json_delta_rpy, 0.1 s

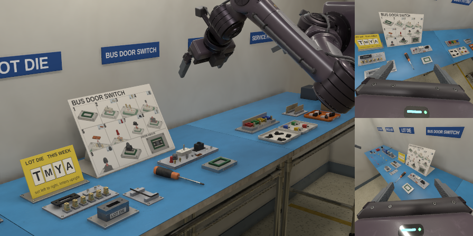R 467 -101 1326, 37 82 -43, 89 -45 -7, 110. L 254 459 1329, 73 -22 -64, -16 -97 16, 110. Base. Camera -692 1207 1510, 79 -56 -26, -58 -82 0

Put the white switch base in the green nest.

{"right": {"position": {"x": 0.5, "y": 0.2, "z": -0.1}}, "left": {"position": {"x": 0.4, "y": 0.1, "z": -0.1}}, "base": {"forward": 13.6, "left": 16.3, "turn_left": 3.2}}
